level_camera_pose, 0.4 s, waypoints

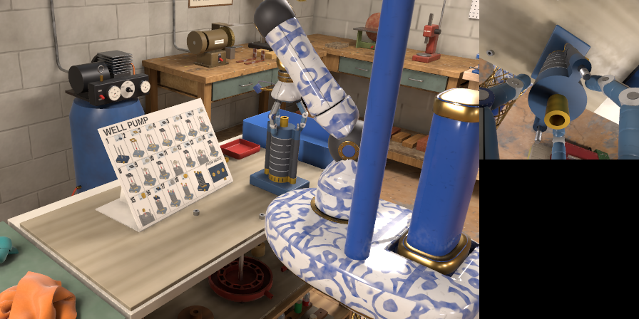R 161 507 1447, 0 100 0, 66 0 75, 79, tips 0 -49 147, 40 23 147, -42 23 147. Base. Camera 737, 2 40 92, 100 -4 0
R540627612500600500566500575079t500500500i500500500m500500500 B500500500

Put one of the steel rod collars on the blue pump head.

R540624611500600500566500575084i502501500m499501500
